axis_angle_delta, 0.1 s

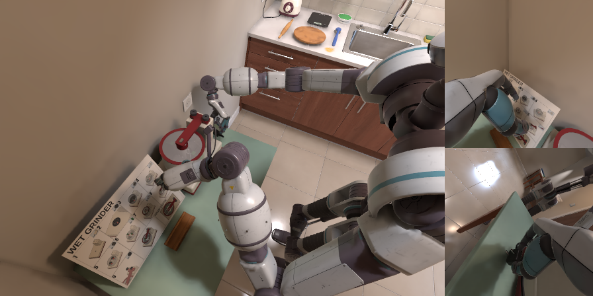R 657 -278 55, 12 47 -88, -97 24 -1, 17, tips 21 34 153, 22 89 155, 9 54 81. L 636 213 365, 49 -30 -82, -55 -84 -2, 38, tips 22 -18 153, 21 -99 155, 9 -54 93. Base. Camera 384 512 1030, 16 -56 -81, -94 -34 4

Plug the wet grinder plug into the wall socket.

right position: -0.5 0.0 0.8; rotation: -0.20 0.06 -0.98 8.7; gripper: 0.2; thumb: 0.1 1.6 -0.4; index: 0.3 -1.8 -0.4; middle: 0.0 0.1 -0.2
left position: -0.1 0.0 0.0; rotation: 0.76 0.16 0.63 0.1; gripper: 3.4; thumb: 0.0 -0.1 0.0; index: 0.0 0.2 0.0; middle: 0.0 0.0 0.0
base: 0.0 0.0 0.0
